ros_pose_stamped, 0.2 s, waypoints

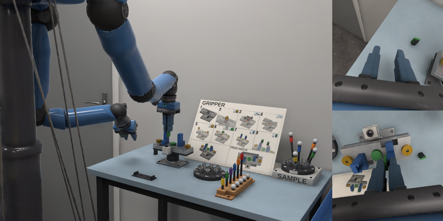R 583 78 160, 1 1 -100, -25 97 1, 11. L 482 223 108, 62 44 -65, 58 -81 0, 31. Base. Camera -533 -1157 549, 65 73 -18, 75 -66 1
right_pose: {position: {x: 0.5829, y: 0.0776, z: 0.1598}, orientation: {x: -0.128, y: 0.992, z: 0.006, w: 0.005}}
right_gripper: {position: 0.0114}
left_pose: {position: {x: 0.4820, y: 0.2235, z: 0.1082}, orientation: {x: -0.866, y: -0.277, z: -0.397, w: 0.127}}
left_gripper: {position: 0.0306}
base: {forward: 0.0000, left: 0.0000, turn_left: 0.000}

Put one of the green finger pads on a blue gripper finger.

right_pose: {position: {x: 0.5831, y: 0.0777, z: 0.1565}, orientation: {x: -0.128, y: 0.992, z: 0.006, w: 0.005}}
right_gripper: {position: 0.0004}
left_pose: {position: {x: 0.4820, y: 0.2234, z: 0.1082}, orientation: {x: -0.866, y: -0.277, z: -0.397, w: 0.127}}
base: {forward: 0.0000, left: 0.0001, turn_left: 0.000}
